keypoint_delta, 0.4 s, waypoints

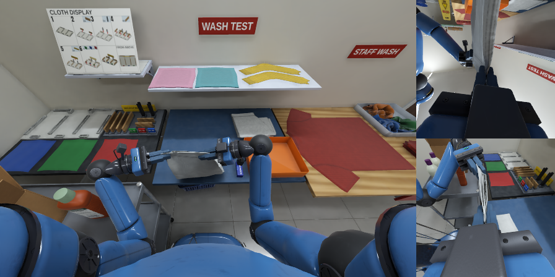R -23 470 306, -91 41 8, 1 -17 98, 9. L -161 458 302, 93 10 36, -34 -16 93, 7. Base. Head 0 50. Camera 1578, 0 77 64, 100 0 0

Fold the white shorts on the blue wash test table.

R501485500506513505505514496 L502507500502487496499485505 B500500500
